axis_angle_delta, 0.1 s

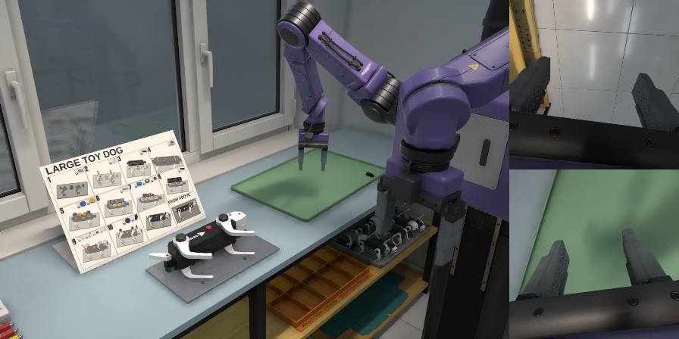R 47 -525 853, 1 0 -100, 74 -68 1, 62. L 492 151 1087, 0 0 -100, 0 100 0, 94. Base. Camera 1026 476 1461, -54 -73 -41, -80 60 -1

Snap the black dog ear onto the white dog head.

right position: -8.7 -0.7 0.1; rotation: -0.01 0.06 -1.00 11.5
left position: 0.0 0.0 0.0; rotation: 0.38 -0.91 0.12 0.1
base: 0.0 0.0 0.0
